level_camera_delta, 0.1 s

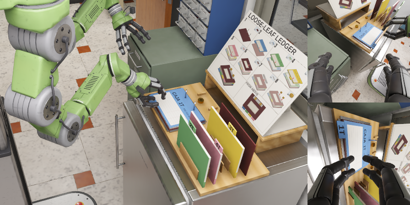R 59 908 1092, 67 71 22, 65 -70 27, 19, tips 19 -18 146, 18 17 146, -18 17 147, -18 -17 147. L -34 842 1360, 55 69 -47, -55 -12 -83, 126, tips 18 74 147, 18 -74 147, -18 -74 147, -18 74 147. Base. Camera 1015, 3 65 76, 100 -5 0

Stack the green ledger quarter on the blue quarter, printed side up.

R529465481497500511500t500500500i500501500m500500500r500500500 L500500500 B500500500
